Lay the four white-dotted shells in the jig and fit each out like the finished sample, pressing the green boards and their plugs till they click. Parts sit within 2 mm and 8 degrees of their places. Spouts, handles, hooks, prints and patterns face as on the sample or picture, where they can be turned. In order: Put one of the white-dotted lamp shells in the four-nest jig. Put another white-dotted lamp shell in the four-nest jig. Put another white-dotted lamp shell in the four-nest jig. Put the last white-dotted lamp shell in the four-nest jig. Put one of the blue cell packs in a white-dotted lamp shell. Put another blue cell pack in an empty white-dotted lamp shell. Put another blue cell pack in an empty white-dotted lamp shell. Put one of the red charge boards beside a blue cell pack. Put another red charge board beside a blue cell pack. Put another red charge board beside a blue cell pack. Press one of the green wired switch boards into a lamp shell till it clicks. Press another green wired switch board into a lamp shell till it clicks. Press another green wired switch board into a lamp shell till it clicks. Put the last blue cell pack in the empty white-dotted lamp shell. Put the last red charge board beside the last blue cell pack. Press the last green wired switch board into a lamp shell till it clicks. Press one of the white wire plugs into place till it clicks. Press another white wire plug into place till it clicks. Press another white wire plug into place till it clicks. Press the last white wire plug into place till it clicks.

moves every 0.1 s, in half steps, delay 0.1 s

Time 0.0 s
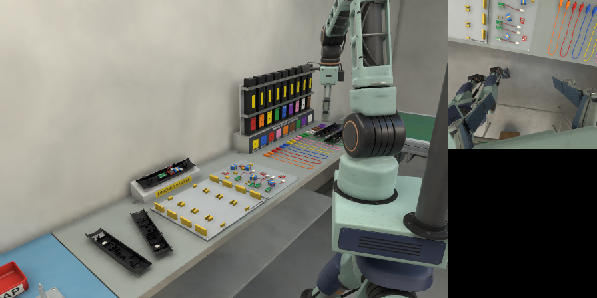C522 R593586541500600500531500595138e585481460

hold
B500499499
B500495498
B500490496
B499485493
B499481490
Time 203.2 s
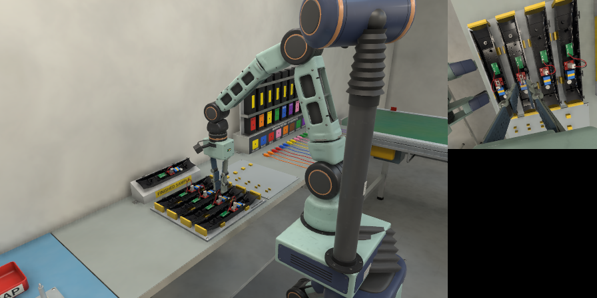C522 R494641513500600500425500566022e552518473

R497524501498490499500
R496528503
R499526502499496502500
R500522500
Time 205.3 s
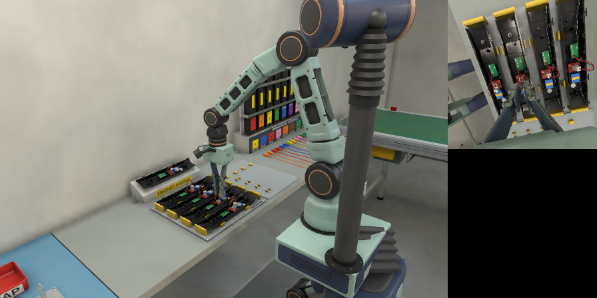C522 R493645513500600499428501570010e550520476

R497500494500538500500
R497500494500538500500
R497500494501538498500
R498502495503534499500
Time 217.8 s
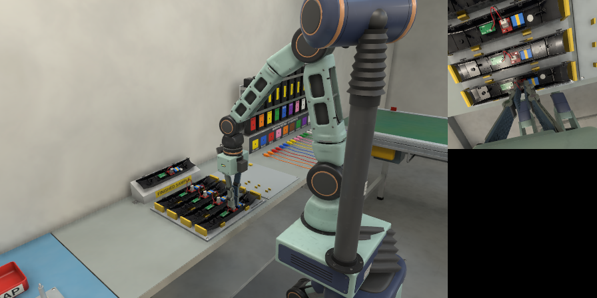C522 R505648498498600499568502573010e557516464

R502500501
R502500501500500500510
R500500500500500500505
R500500500
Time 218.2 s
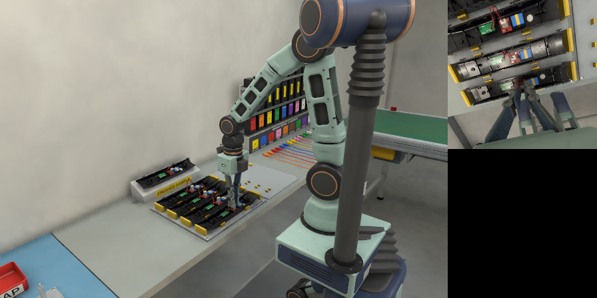C522 R505648499498600499568502573015e558516464

hold
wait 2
R507492495
R513482489
R514460487
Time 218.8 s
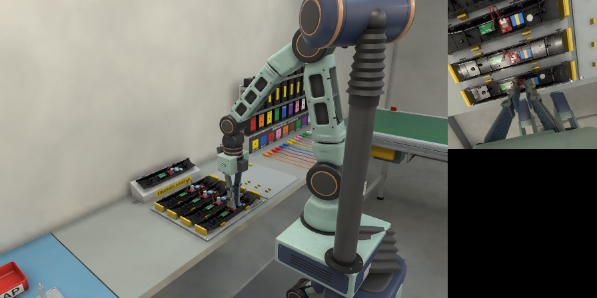C522 R506647498498600499568502573015e560515462

R509448491
R505462496
hold
hold
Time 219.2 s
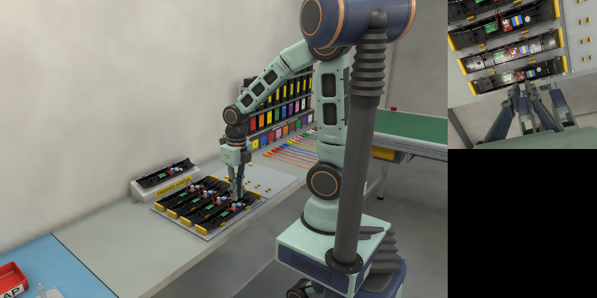C522 R508639496498600499568502573015e566514458

hold
hold
R500478500500500500540
R500442500500500500540e541498488
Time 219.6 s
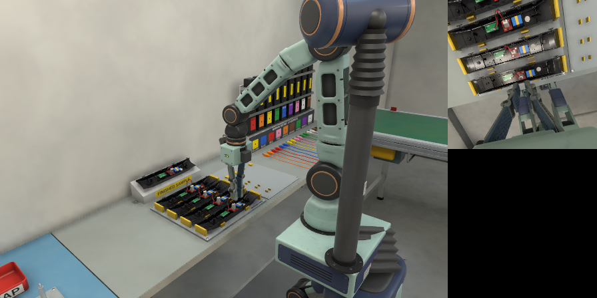C522 R508639496499600499568502573015e567514457

R500420500500500500540
R498416499500498500534
R500438500
R500470500e517500502
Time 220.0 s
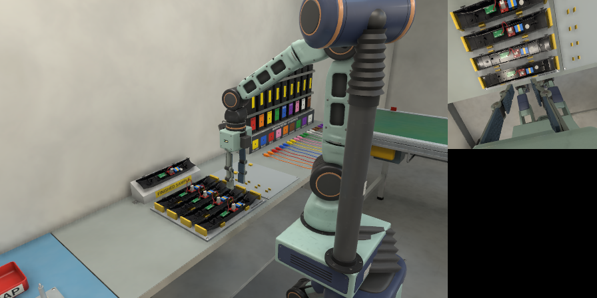C522 R508623496498600500568502574059e577514454

R500486500
hold
hold
hold
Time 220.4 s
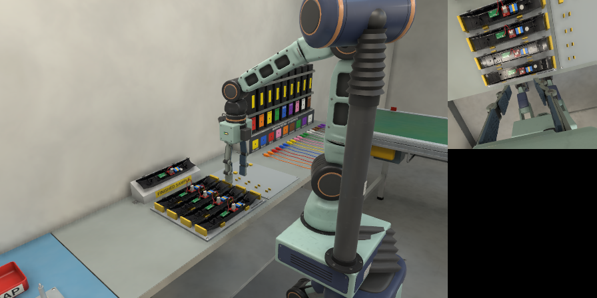C522 R508620496498600500568502574060e578514455

hold
hold
hold
hold
